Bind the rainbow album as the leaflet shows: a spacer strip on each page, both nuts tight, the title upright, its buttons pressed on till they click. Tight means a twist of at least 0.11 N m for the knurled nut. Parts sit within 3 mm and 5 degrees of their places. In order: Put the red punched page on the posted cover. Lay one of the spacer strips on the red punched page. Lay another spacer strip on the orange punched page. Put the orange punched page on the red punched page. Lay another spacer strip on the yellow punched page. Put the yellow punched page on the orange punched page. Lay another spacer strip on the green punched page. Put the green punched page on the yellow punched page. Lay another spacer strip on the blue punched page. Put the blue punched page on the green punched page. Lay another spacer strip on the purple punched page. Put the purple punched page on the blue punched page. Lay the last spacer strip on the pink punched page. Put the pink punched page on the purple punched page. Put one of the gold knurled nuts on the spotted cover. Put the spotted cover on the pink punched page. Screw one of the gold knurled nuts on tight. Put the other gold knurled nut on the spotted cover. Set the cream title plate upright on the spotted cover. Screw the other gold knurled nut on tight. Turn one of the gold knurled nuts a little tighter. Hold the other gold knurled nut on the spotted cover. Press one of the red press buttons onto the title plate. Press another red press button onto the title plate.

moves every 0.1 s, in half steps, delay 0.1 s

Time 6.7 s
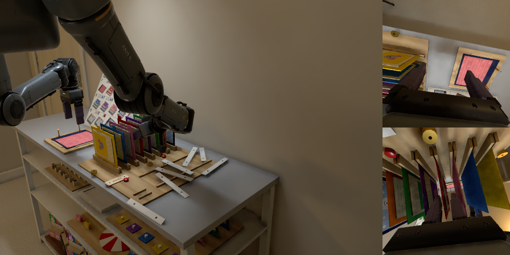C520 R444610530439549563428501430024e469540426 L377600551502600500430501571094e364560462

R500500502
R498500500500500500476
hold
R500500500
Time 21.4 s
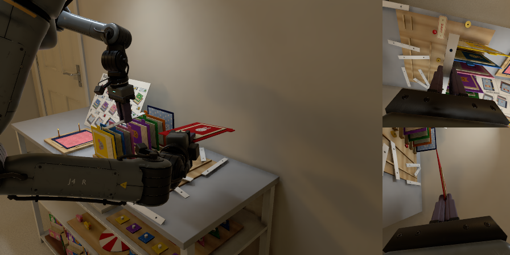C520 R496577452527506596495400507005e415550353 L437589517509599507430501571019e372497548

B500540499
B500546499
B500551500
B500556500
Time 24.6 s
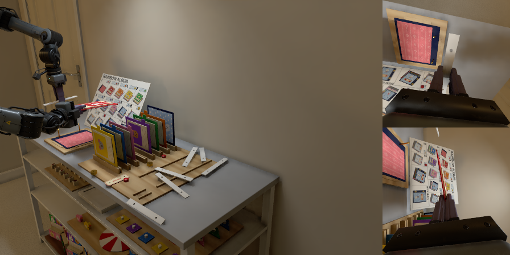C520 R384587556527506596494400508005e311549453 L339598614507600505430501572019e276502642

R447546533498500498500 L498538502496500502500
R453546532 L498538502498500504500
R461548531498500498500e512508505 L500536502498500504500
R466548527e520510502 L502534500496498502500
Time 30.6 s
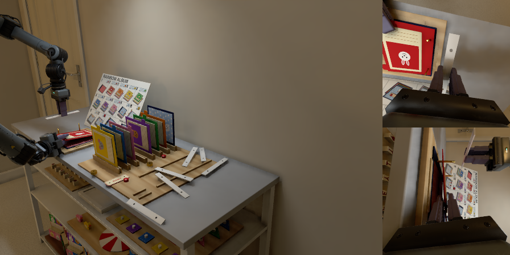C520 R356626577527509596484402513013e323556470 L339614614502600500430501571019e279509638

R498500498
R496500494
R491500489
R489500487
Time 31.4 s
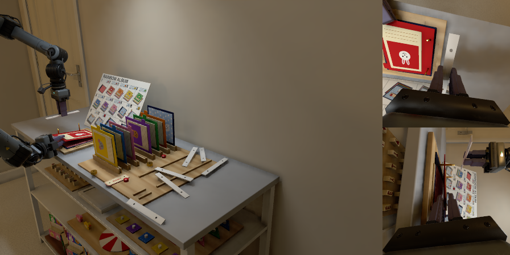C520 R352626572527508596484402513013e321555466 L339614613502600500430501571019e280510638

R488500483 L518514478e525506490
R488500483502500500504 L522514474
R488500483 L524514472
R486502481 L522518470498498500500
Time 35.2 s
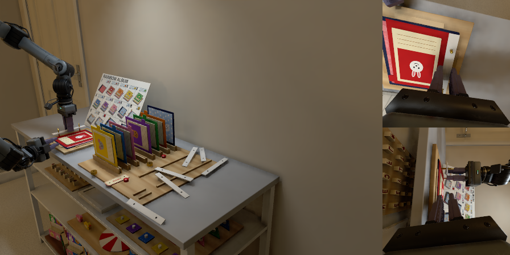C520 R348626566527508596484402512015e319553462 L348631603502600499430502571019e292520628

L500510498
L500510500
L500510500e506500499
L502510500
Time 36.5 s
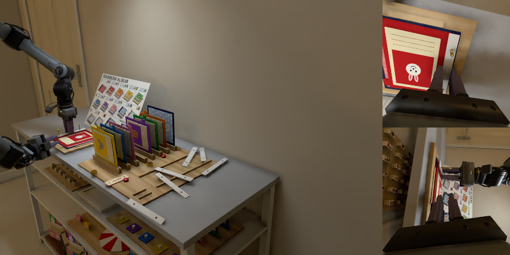C520 R350621564523508597476404514015e317552456 L348633603502600499430502571026e292521627

R521444482496484474500 L500464502500502500500
R522438480494482472500 L502460502500504500500
R522436480494482472500 L502462502500508500500
R522438480494484472500 L498464504502512500500
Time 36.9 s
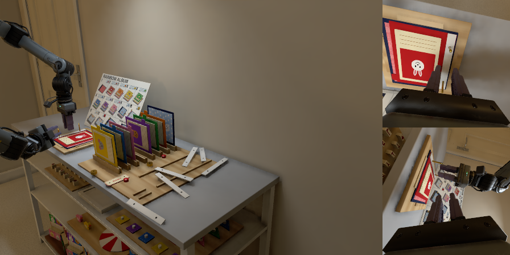C520 R354608560512509599456411514019e319548444 L348625603502600499431502573028e291517630

R525440482494482472500 L496466504502518500500
R527442482494482474500 L497470506502524502500e503472514
R533448487494482472505 L497474508502528502505e503472512
R538454493494482472500 L495476508502530500500e499476512
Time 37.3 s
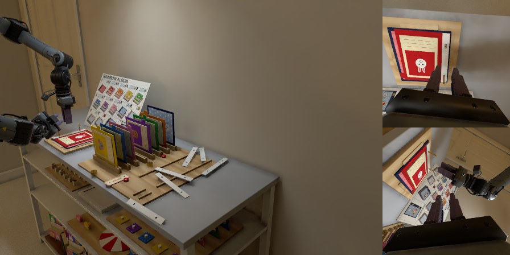C520 R359595555501513599437423511019e325546434 L348618605502600501444501583028e291511633

R544458496496482472500 L493478511502532500500
R548462496494482472500 L495478512502532500500
R550462496494482472500 L495476510502532502505
R550462498494482472500 L495476510502532502497
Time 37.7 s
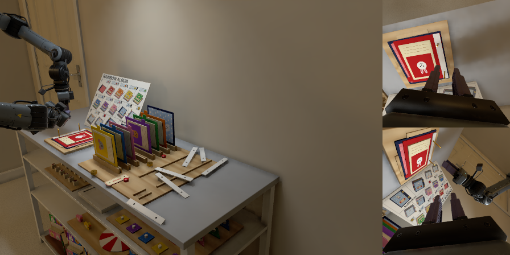C520 R369587554491519598420440504024e339546430 L347613607502600502466499594033e290507636

R550464500494482472500 L495478508502532500500
R550468500494482474500 L495480508502532500500
R552472500494482474503 L495478510502532500500
R554476501494482472500 L495476510502532500500
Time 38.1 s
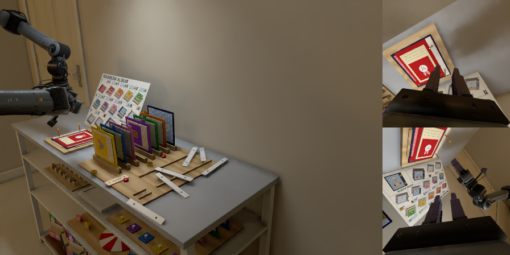C520 R381579554482527595410457495024e357545428 L346608609503600503490497600030e288502638

R557484505494484472500 L495476510504532500500e499472510
R561492507494484472496 L495478508504534500500
R561498509494482472500 L495480510502532502500
R561502511494482472500 L495480510502532502504
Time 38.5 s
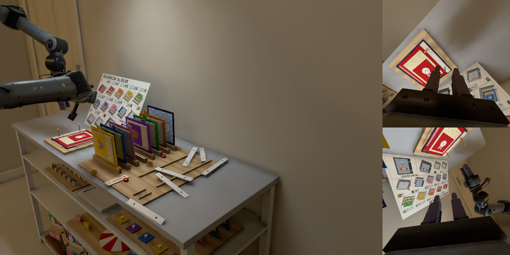C520 R394577555477536590404478484027e374543432 L344603612504600504516495599030e288497640

R561506513492484475506 L497478510502532500500
R557508511492484477500 L495476508502532500500
R549506510494486480500 L495476510502532500500
R539504509497490484500 L495478508502532500497
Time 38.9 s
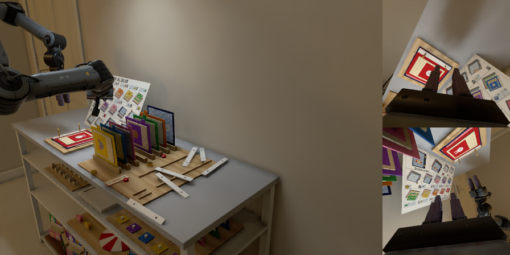C520 R407578557473545585404495472023e389540438 L344598614505600505540493591034e285492642

R525504506497494490500 L495478508502532500500
R514504503497496494500 L495478508502532502500
L497478508502530502500e496474504
R502500500e494502503 L497480506502526500500e494476504
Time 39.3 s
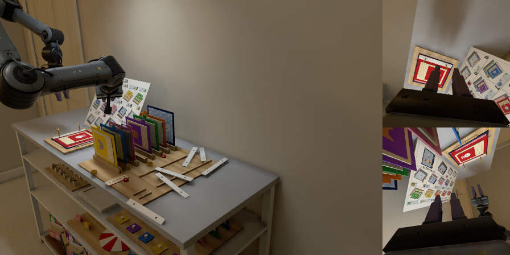C520 R412579558472549583405501468023e393538441 L343593616506600505562492578031e283487644

L497486506502522500500
L497490506502518500500
L500490504502512500500
L500494502500506500500
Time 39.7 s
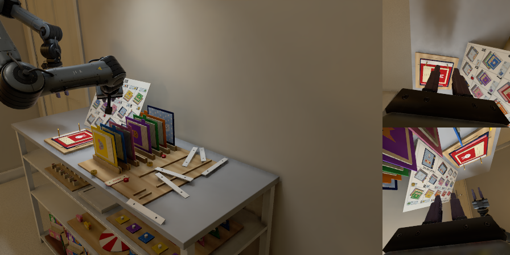C520 R412579558472549583405501468023e392539441 L343589617507600506573491567031e282485644

L498498500
hold
hold
hold
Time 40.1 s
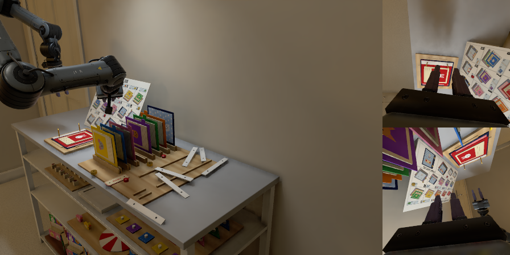C520 R412579558472549583405501468023e392539441 L342589618507600506574491566031e281484645

B500499500
B500495500
B500489500
B500483500
B500477500
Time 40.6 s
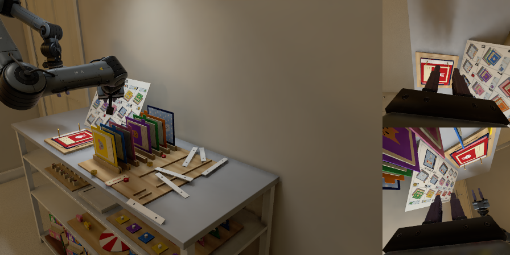C520 R415579555472549583405501468023e395539438 L345589615507600506574491566031e284484642

B500471500
B500466500
B500461500
B500456500
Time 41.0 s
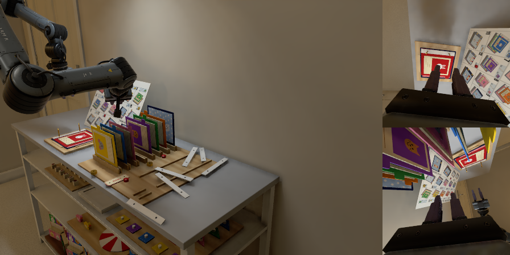C520 R426579544472549583405501468023e406539428 L356589604507600506574491566031e295484631

B500451501
B500447501
B500444500
B500441500
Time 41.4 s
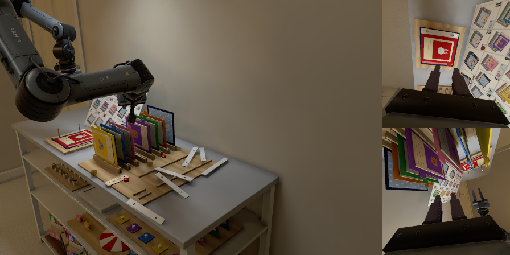C520 R442579528472549583405501468023e423539411 L372589587507600506574491566031e311484614

B500437500
B500434500
B500433500
B500431501
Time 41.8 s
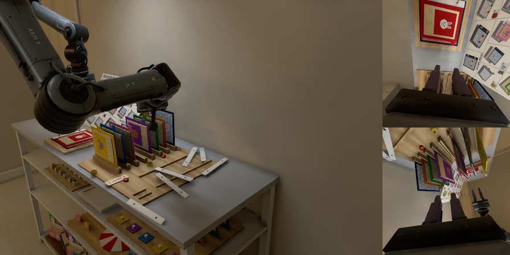C520 R463579507472549583405501468023e443539391 L393589567507600505574491566031e332484594

B500430501
B500429500
B500428500
B500428500
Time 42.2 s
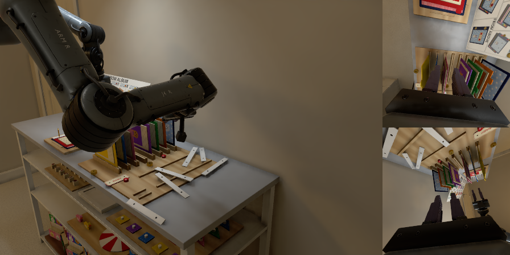C520 R483579488472549583405501468023e460539374 L413589547507600506574491567031e349484577

B500429500
B500431501
B500433501
B500435500
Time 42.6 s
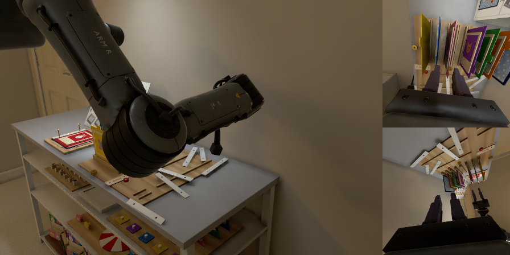C520 R508579463472549583405501467023e488539346 L438589522507600506574491567031e376484549

B500437500
B500440500
B500443500
B500447500
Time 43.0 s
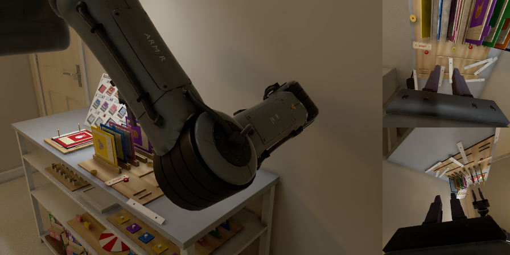C520 R527579444472549583405501467023e508539327 L457589503507600506574491567031e396484530

B500452501
B500457501
B500461500
B500466500
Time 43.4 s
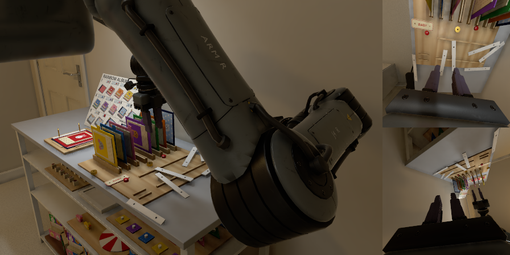C520 R541579430472549583406501467023e522539313 L471589489507600506574491567031e410484516

B500471500
B500477500
B500483500
B500488500
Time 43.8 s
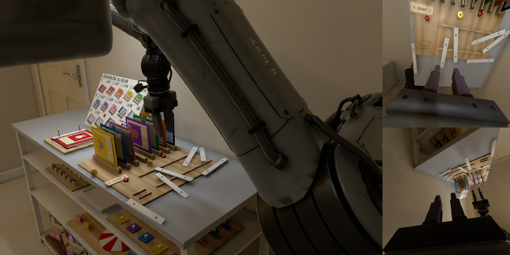C520 R549579422472549583406501467023e530539306 L479589481507600506574491567031e417484508

hold
hold
hold
hold
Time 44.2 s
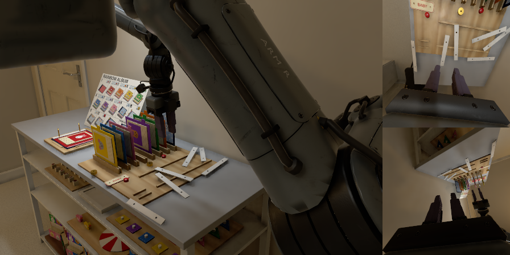C520 R550579422472549583406501467023e531539305 L479589481507600506574491567031e418484507

hold
L502522500500500504500
L504546500503500508500
L508564497503500510500
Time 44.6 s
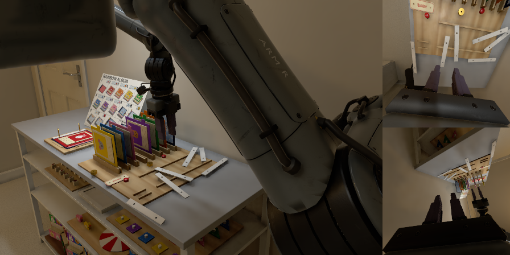C520 R550579422472549583406501467023e531539305 L480592481505600506574493567031e420486507

L510576497503500510500
L508580499503498512500
L508582501503498512500e551544465
L508578501503500510500
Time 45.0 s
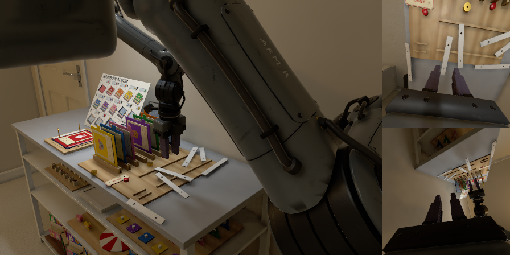C520 R550579422472549583406501467023e531539305 L482609481496600508574498567031e429496502

L504574502503500510500
L498568502
L498558504500500504500
L495548506
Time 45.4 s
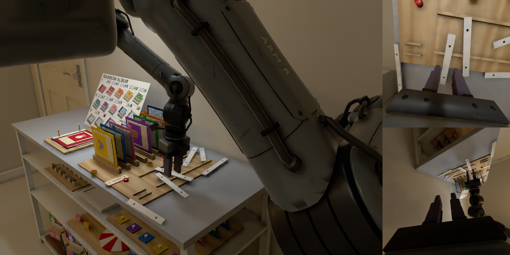C520 R550579422472549583406501467023e531538305 L482627481489599509574502567031e439507492

L496538502
L496526502
L498514502
hold
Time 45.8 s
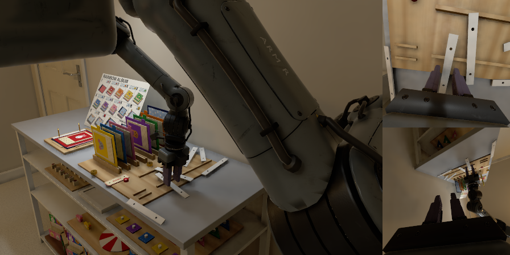C520 R550579422472549583406501467023e531538305 L481633482489599509574502567031e439511490

hold
L500500500
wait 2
L500502502
L500506502
L500508500
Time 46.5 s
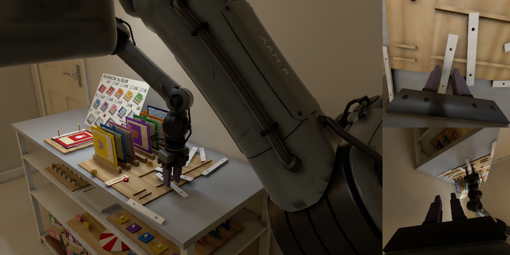C520 R550579422472549583406501467023e531538305 L481634482489599509574502567031e439512490

L500508500
L498510500
L498510500
L498508500
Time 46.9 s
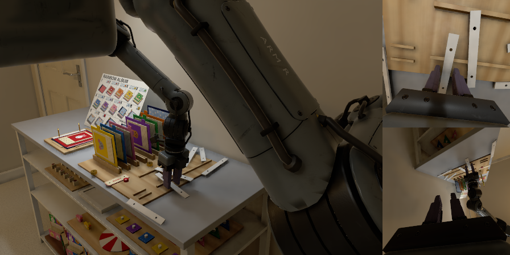C520 R550579422472549583406501467023e531538305 L481636482489599509574502567031e439513489

hold
L500502502
hold
L500500500
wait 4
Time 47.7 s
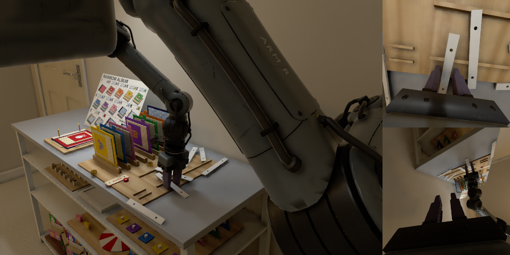C520 R550579422472549583406501467023e531538305 L481637482489599509574502567031e439513489

hold
L500500500500500500495
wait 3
L498500500500500500495
L498500500500500500495
L500500502500500500495
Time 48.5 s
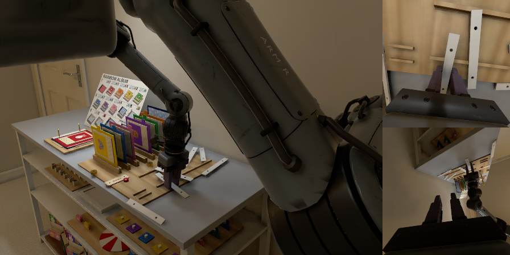C520 R550579422472549583406501467023e531538305 L481637482489599509574502567021e439513489

L500500500500500500495
L500500500
L500500500
L500500500500500500495
hold
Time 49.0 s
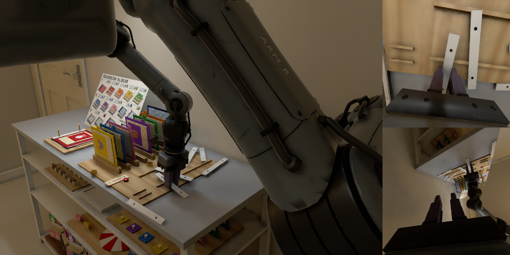C520 R550579422472549583406501467023e531538305 L481637482489599509574502567019e439513489

hold
L500490500
L500478500
L500470502
L500466500500498500500
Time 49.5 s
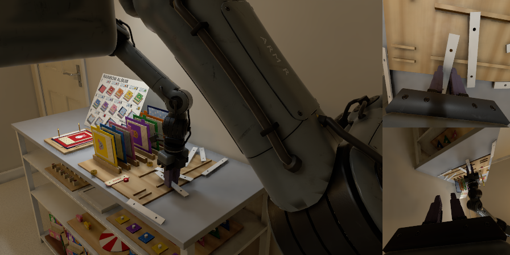C520 R550579422472549583406501467023e531538305 L481633482489599509574502567019e438511491

L500462498500494498500
L498462498500488498500
L498462500500482498500
L500464500500478496500
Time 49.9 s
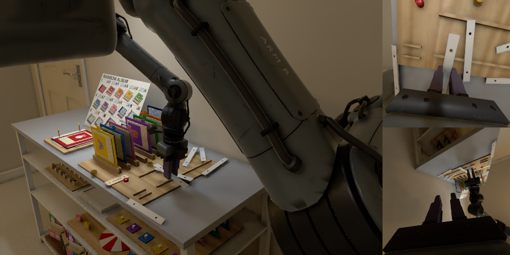C520 R550579422472549583406501467023e531538305 L481625482490599509569501572019e435507495

L498464498500474496500
L496464496500470496500
L496466496499468494500
L498468496499468494500e481484514
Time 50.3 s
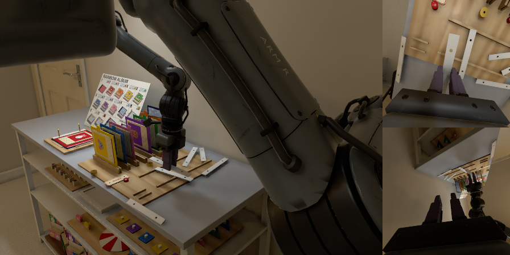C520 R550579422472549583406501467023e531538305 L480617482492599507552499585019e430504499

L498468496499468494500
L498466498499468494500
L496466498500468496500
L496466496500468496500
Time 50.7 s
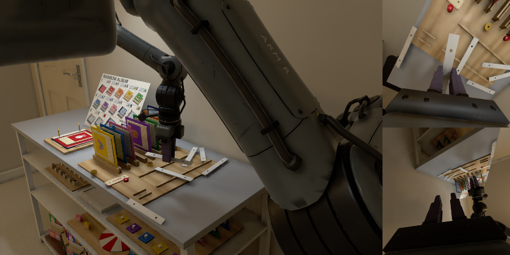C520 R550579422472549583406501467023e531538305 L479610481495600505532497595019e426502501

L498466496499468494500
L498468496499468494500
L498470498501468494500
L498470498501468494500
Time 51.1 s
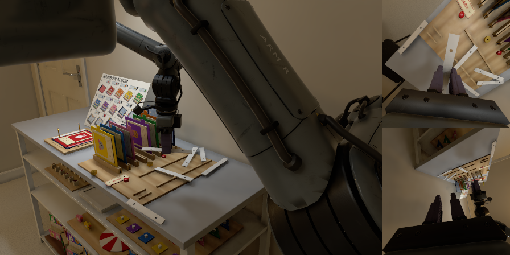C520 R550579422472549583406501467023e531538305 L478602480499600504504496600019e420499503

L498472496499468494500
L498476498499468494500
L498480498499468494500e489492507
L496484498500468496500e488492505
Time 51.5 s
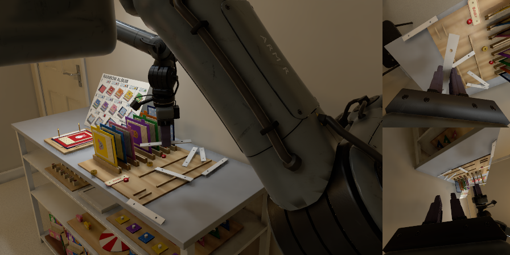C520 R550579422472549583406501467023e531539305 L477596479502600505479496598019e417498505

L496486498500468496500e486498503
L498488496499468494500e486500503
L496488496499468494500e484500503
L496486498499468494500e486498503
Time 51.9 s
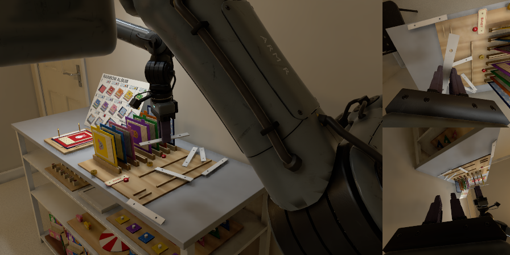C520 R550579422472549583406501467023e531538305 L477593478505600505455498589019e414498506

L498488498499470494500
L498490498499472494500
L498490498500476496500
L498492498500482498500
